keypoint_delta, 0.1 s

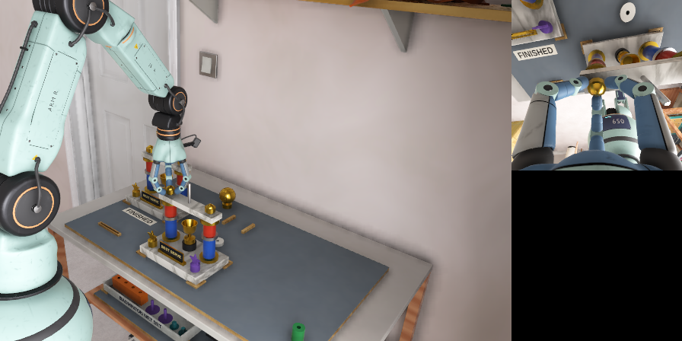R -203 556 1091, 0 100 0, 24 0 -97, 28, tips 0 -22 145, 19 11 146, -19 11 146. Base. Camera 754, 3 41 91, 100 -6 0

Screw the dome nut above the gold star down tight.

R500500500478500493523500507t500501500i500500500m500500500 B500500500
